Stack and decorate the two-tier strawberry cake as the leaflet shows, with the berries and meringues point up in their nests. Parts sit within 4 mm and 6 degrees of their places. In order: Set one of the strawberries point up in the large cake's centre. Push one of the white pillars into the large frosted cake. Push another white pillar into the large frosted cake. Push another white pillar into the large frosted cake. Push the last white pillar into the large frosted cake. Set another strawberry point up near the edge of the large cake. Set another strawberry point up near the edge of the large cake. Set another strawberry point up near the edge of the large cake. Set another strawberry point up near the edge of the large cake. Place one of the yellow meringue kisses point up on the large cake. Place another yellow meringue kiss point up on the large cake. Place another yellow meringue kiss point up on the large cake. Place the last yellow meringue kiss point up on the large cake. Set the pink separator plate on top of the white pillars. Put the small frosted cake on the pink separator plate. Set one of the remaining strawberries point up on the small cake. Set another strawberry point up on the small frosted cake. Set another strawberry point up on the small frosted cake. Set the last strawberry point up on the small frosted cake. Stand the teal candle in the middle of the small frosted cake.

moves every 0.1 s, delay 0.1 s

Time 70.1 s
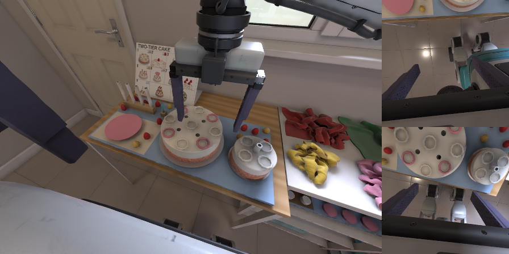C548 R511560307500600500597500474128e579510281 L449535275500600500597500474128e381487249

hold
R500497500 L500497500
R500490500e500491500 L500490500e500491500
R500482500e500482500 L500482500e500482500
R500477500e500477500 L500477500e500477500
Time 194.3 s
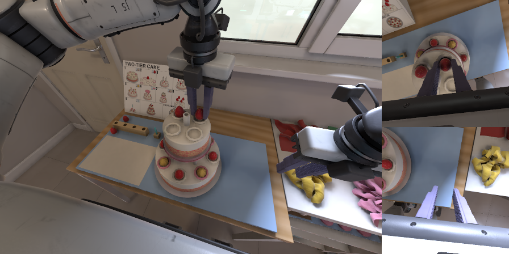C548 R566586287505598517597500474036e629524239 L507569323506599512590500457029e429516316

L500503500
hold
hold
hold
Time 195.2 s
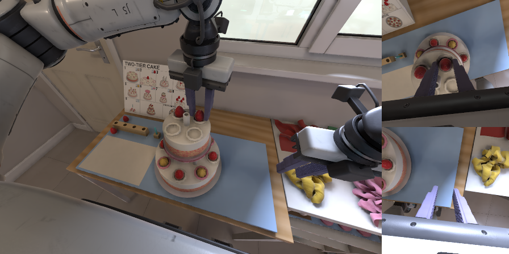C548 R566586287505598517597500474036e629524239 L507567323506599513590500457036e429513316

L489477504501499500500
L477481508501498500500
L466487512502497500500
L456496515504496499500
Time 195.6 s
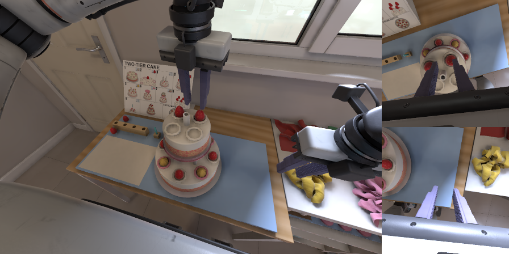C548 R566586287505598517597500474036e629524239 L500557326506599514591500459036e421511313

L451504517504496499500
L449511517504495499500
L450515517503495499500e455516481
L451518517503496500500e457516478
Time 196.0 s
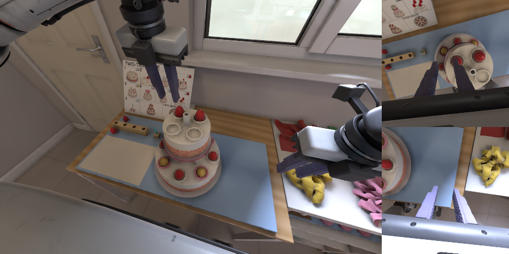C548 R566586287505598517597500474036e629524239 L479560333507598521594501466036e401518306

L452519517504496500500e461517476
L453521516504495500500e462518473
L453523516503495499500
L453524516503496499500
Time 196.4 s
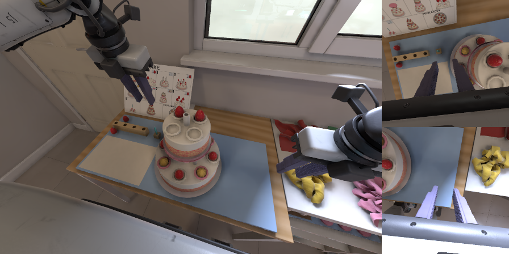C548 R566586287505598517597500474036e629524239 L458569340507596527596501472036e384526294

L453525516504496500500
L454525516504496500500
L456526515503496499500
L456528515503495499500
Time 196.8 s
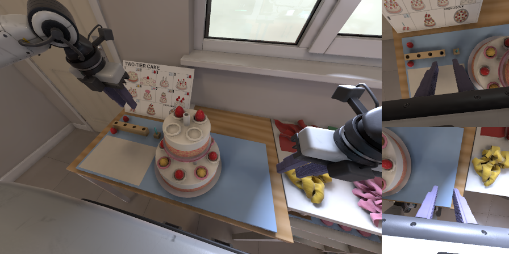C548 R566586287505598517597500474036e629524239 L440578347506595531597501477036e375532284

L456529515504496500500
L457530515504496500500
L458532514504496499500
L459533514503496499500
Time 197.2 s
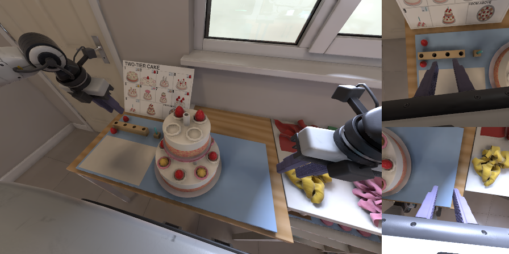C548 R566586287505598517597500474036e629524239 L418593354505593537599501484036e368536269

L460535513503496500500
L463538513503496500500
L468539511503497499500
L478536507
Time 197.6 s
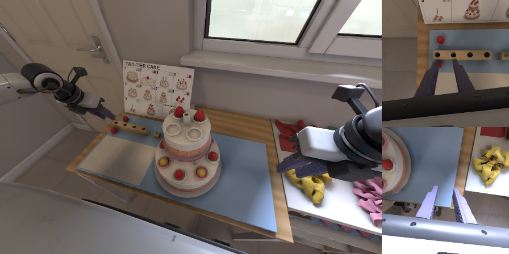C548 R566586287505598517597500474036e629524239 L402609360504591541599500489036e366537265

L488530504502499500500
L496524502
L499519500
L500511500
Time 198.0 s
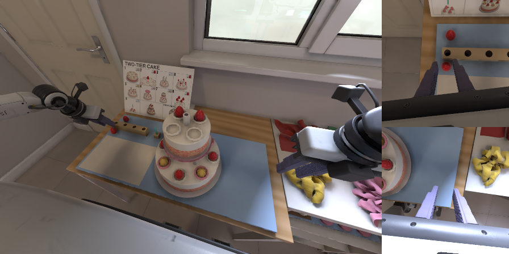C548 R566586287505598517597500474036e629524239 L397622361504590542600500490036e367538266

hold
hold
hold
L500513499499500500500
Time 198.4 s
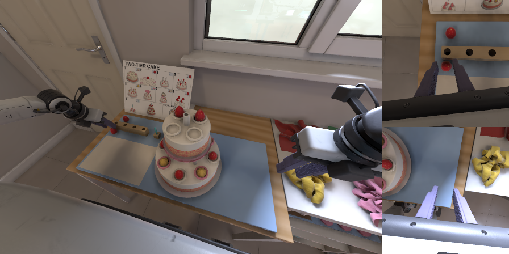C548 R566586287505598517597500474036e629524239 L397623361504590543600500490036e367538266

L500524499499499500500
R500500500 L500522499
L500512500
L500505500
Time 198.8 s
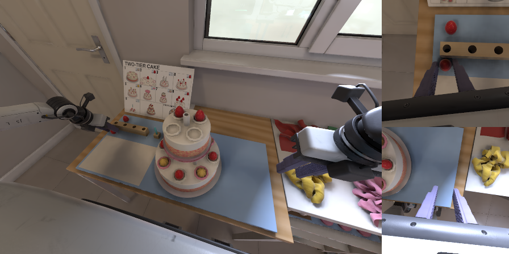C548 R566586287505598517597500474036e629524239 L397632361504591542600500491036e368539269

hold
hold
L500500500500500500491
hold
hold
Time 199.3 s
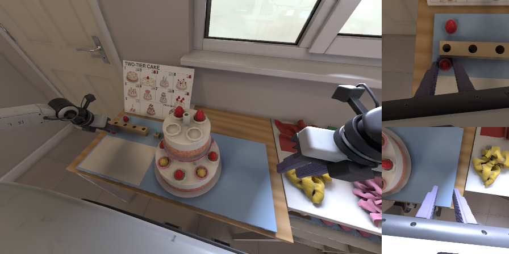C548 R566586287505598517597500474036e629524239 L397632361504591542600500491030e368539269

hold
L500499500
L500493500500500500497
L501485500
L503476499500501500500
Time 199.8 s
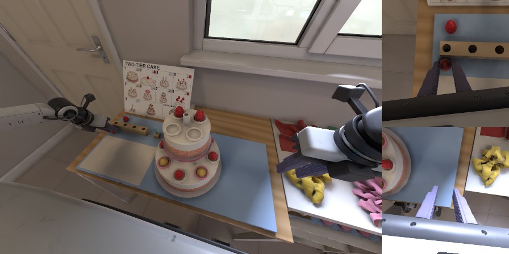C548 R566586286505598517597500474036e629524239 L397630361504591542600500491029e368539268

L507468497500502500500
L514462492500503500500
L522457488500505500500
L528457485499506500500
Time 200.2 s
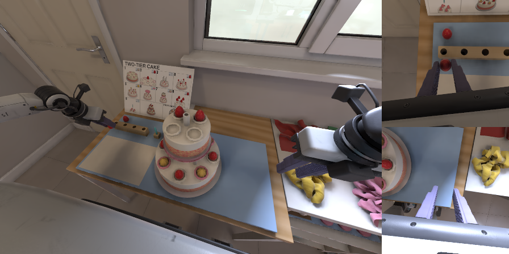C548 R566586286505598517597500474036e629524239 L401615358505591542599500488029e366537263

L533460483499507500500
L536463481500508500500
L537465480500509500500
L539467480499509499500
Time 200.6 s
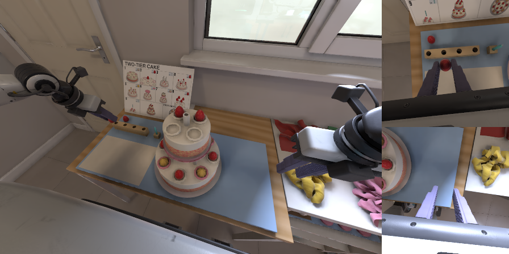C548 R566586287505598517597500474036e629524239 L416598351509591541597501477029e366536262

L540469479499509499500
L541470479500509500500
L541471478500509500500
L543473478499509500500
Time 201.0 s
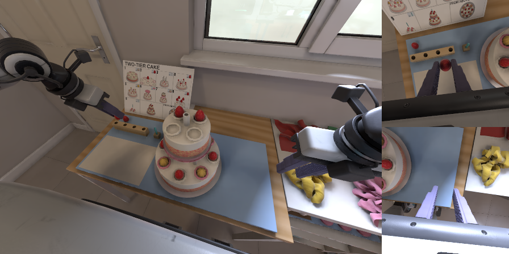C548 R566586287505598517597500474036e629524239 L433584341515591540593501464029e367535267

Re500500499 L543474478499510500500e510492525
L544475477500510499500
L545475475500510499500
L545478475499510500500
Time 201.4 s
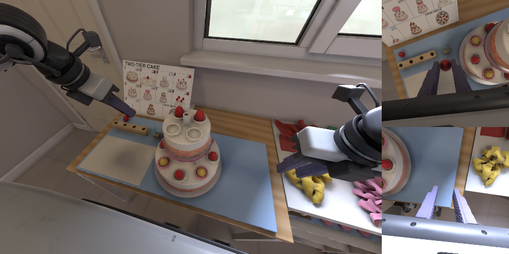C548 R566586287505598517597500474036e629524239 L452572331520591537587501451029e373531279

L545479477499510500500
L546481476500511499500e526480531
L546483475500511499500
L544489475500510499500
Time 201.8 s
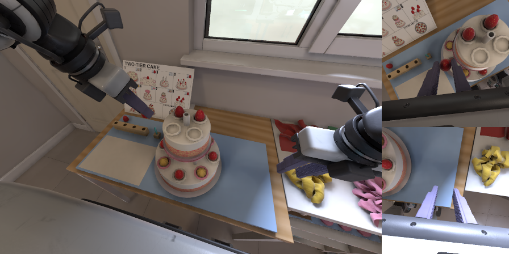C548 R566586287505598517597500474036e629524239 L472564321526591533578501438029e385523294

L541495478499509500500
L529501485499507500500
L516505492500504499500
L505508496
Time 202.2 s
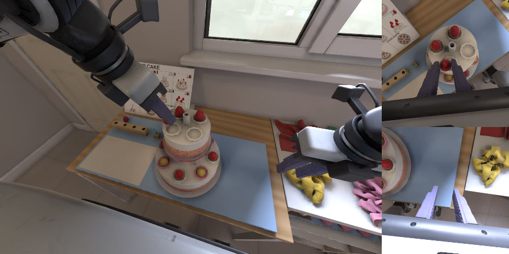C548 R566586286505598517597500474036e629524239 L487562313529591530571501430029e395519302

L501508499
L501505500
hold
hold
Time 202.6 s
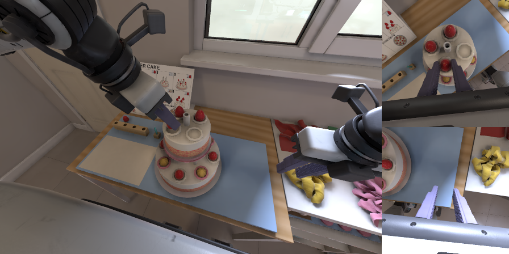C548 R566586286505598517597500474036e629524239 L488565312530591530570500429029e395520303

hold
L499505500
L498511501
L499511501
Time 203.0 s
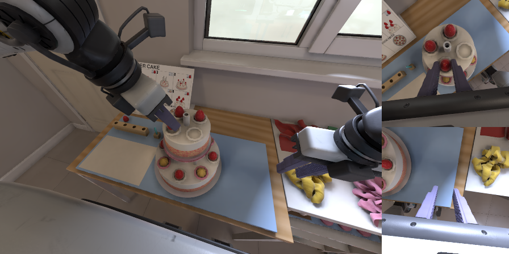C548 R566586287505598517597500474036e629524239 L488566312530591530570500429029e395520303

L500506500500500500507e498498498
L500503500e499497498
hold
hold
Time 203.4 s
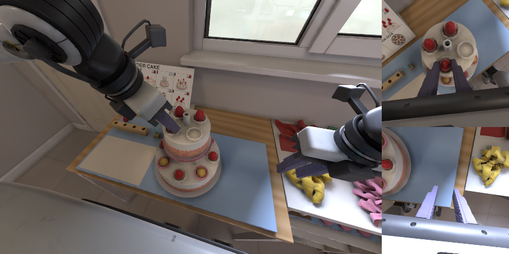C548 R566586287505598517597500474036e629524239 L487569312530591530570500429035e394521302

hold
hold
L500498500
L500491500
L499483500
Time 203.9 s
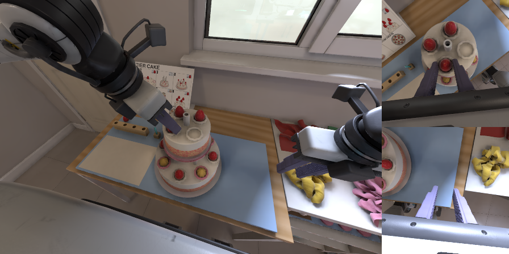C548 R566586287505598517597500474036e629524239 L487568312530591529570500429036e394521302

L496480503500499500500
L491482508499498500500
L480488518498495501500
L469494528498492501500
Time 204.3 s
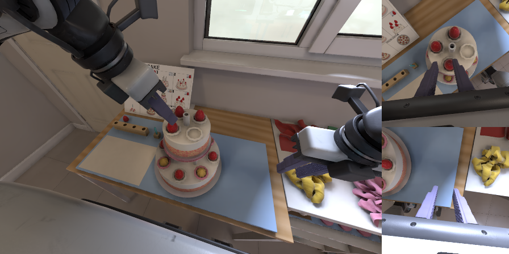C548 R566586287505598517597500474036e629524239 L483560316528591529573499432036e391519300

L462502533498491501500
L460509535497490502500
L460513535497490502500
L460516535498490502500
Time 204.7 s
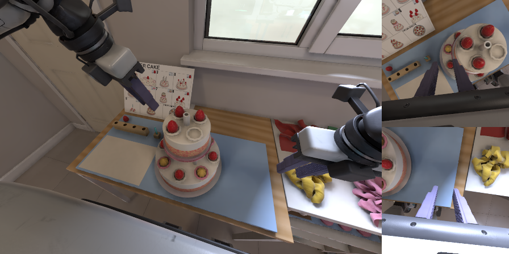C548 R566586286505598517597500474036e629524239 L466563331522593529582498443036e383526292

L460519534498490502500e487510486
L461521534498490502500e490507488
L462522534498491502500e493506491
L463522533498491501500
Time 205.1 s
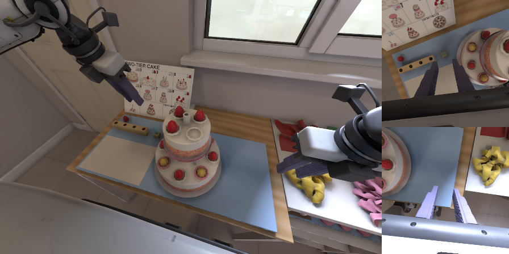C548 R566586286505598517597500474036e629524239 L448571346516595528589498455036e378529287

L463524532498491501500
L463526532498491502500
L464527532498491502500
L466528531498491502500
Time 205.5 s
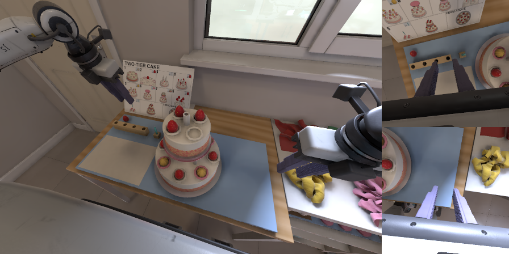C548 R566586287505598517597500474036e629524239 L432582360511596525595498468036e377532286

L466531530498491502500
L467532530498491501500
L468534529499492501500
L470536527499493501500
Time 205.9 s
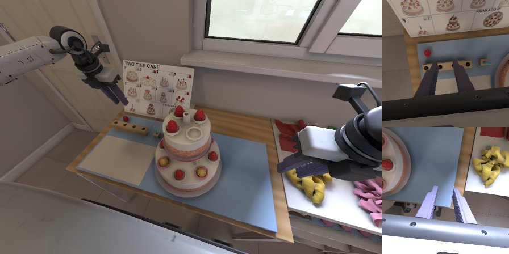C548 R566586287505598517597500474036e629524239 L417597373506597523598498480036e380535290

L473539525499493501500
L477541522499493501500
L483540517499495501500
L490536511500497501500e510509510
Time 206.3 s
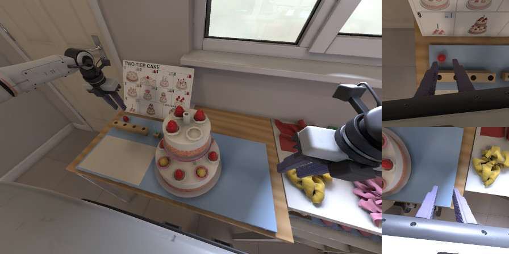C548 R566586286505598517597500474036e629524239 L406614382503598520599499490036e385540296

L496528506e506506506
L499520502
L501511501
hold
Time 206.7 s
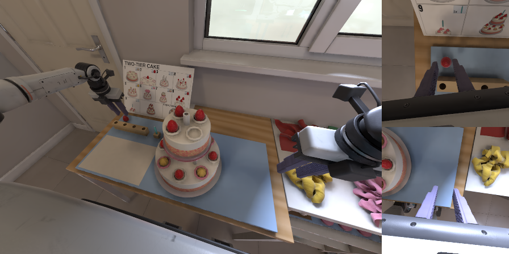C548 R566585286505598517597500474036e629524239 L405623383502598520600500491036e387542298

hold
hold
L500512500
L500523500
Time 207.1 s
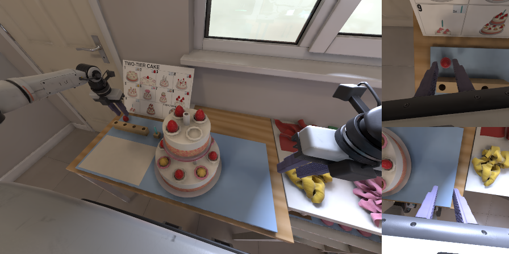C548 R566585287505598517597500474036e629524239 L405624383502598521600500491036e387542298

L500522499
L500512500
L501505500
hold
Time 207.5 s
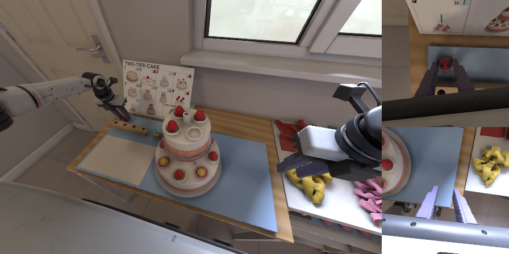C548 R566585287505598517597500474036e629524239 L405632383502598521600500491036e388546299

hold
L500500500500500500491
hold
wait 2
L500499500
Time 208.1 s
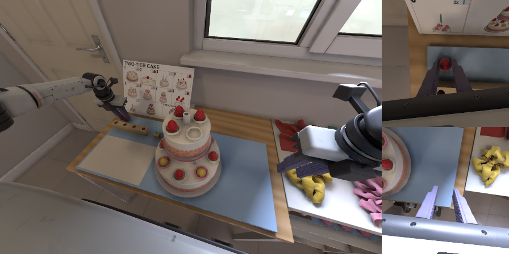C548 R566585287505598517597500474036e629524239 L405632383502598521600500491030e388546299

L500494500
L500487500
L502482498
L507478495
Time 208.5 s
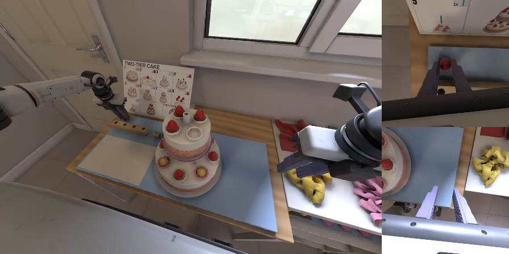C548 R566585286505598517597500474036e629524239 L406628383502598521600500491029e387544298

L515472488
L523465482
L528463478
L530464476
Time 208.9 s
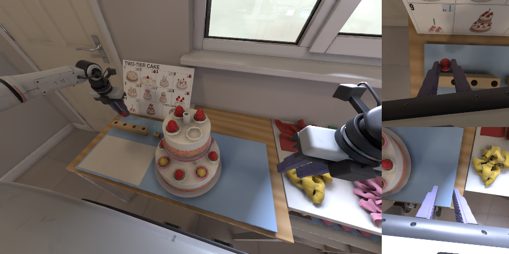C548 R566585287505598517597500474036e629524239 L413615377502598521600500491029e382539293

L532466475499500500500
L532468475
L533469475e500488499
L533469474
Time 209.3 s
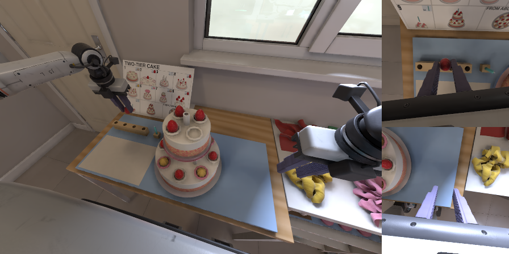C548 R566585287505598517597500474036e629524239 L427600367502598521600500491029e381535292

L534469474
L535471474
L535471473
L534471473
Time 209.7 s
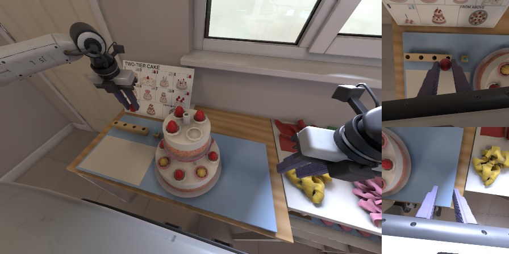C548 R566586286505598517597500474036e629524239 L442587355502598521600500491029e383531294

L535472473
L535473473
L535473473
L535474473e521480514
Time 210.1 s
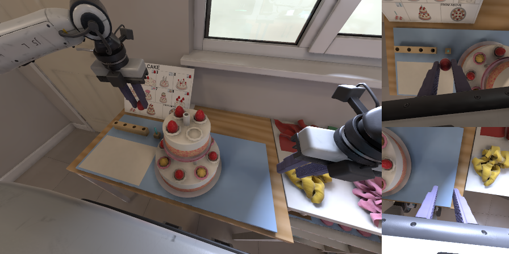C548 R566586286505598517597500474036e629524239 L457575343502598521600500491029e390526300

L536475472e524478514
L536476472e527481515
L537477472
L537478471
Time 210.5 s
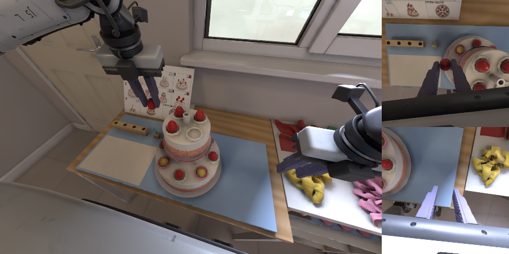C548 R566586287505598517597500474036e629524239 L471565333502598521600500491029e398519305

L538479470e534473508
L539482470500500500500e535468504
L539487470e537472503
L538493471e538481504
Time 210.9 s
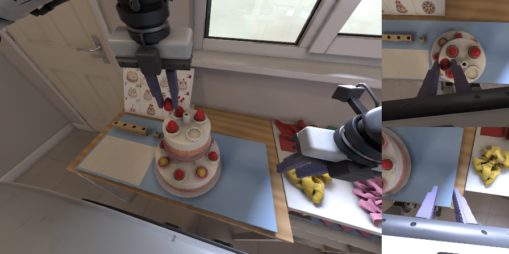C548 R566586287505598517597500474036e629524239 L490556318501598521600501491029e417505309

L531502476e532490504
L523510482e523496503
L514517489
L507521495
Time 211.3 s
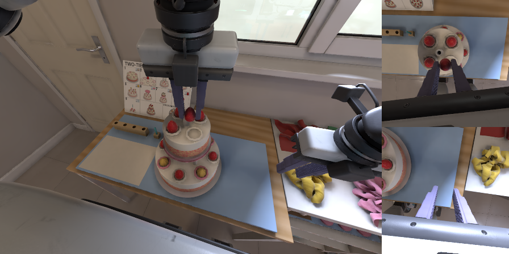C548 R566586286505598517597500474036e629524239 L502557308501598521600501491029e429502311

L503520499
L500516500
L500509500
hold
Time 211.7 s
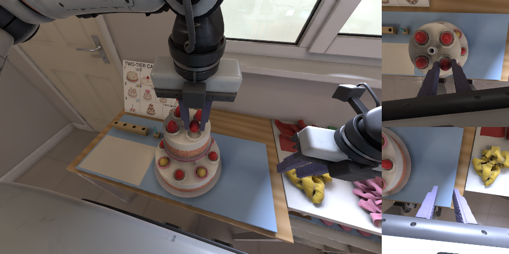C548 R566586287505598517597500474036e629524239 L503565308502598521600500491029e429505312

hold
hold
L499505500
L499510500
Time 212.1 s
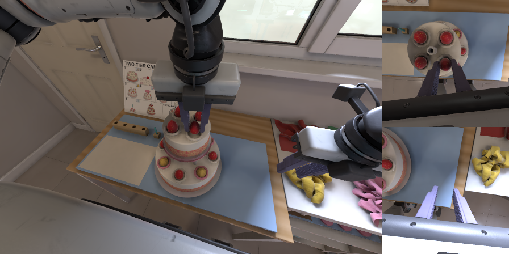C548 R566586287505598517597500474036e629524239 L503566307502598521600500491029e429506313

L500510500
L500506500500500500507
L500503500
hold
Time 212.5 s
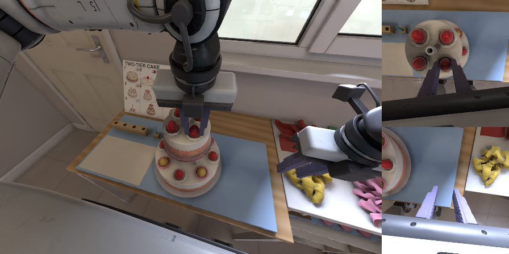C548 R566586287505598517597500474036e629524239 L503569307502598521600500491029e429507313

hold
L500498500
L500490500
L500482501
